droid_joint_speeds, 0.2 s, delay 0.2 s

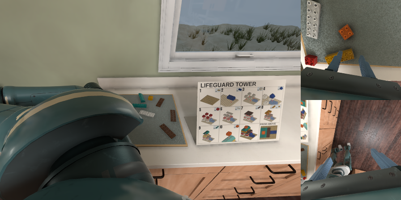R joints -16 143 44 84 -39 106 -150, 384 -272 465, 0 0 -100, 0 -100 0, 110. L joints 81 146 -103 137 -99 72 40, 87 482 64, 1 2 -100, 74 -67 -1, 48. Torso joints 457. Base. Head 57 37. Camera 76 73 498, 43 67 -60, 84 -54 0

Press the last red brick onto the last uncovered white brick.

[-0.01, 0.00, 0.00, -0.01, 0.00, 0.00, -0.01, 0.00, -0.02, -0.01, 0.00, 0.01, 0.00, -0.01, 0.02, 0.57, -0.002, 0.000, 0.000, 0.00, 0.00, 0.00]
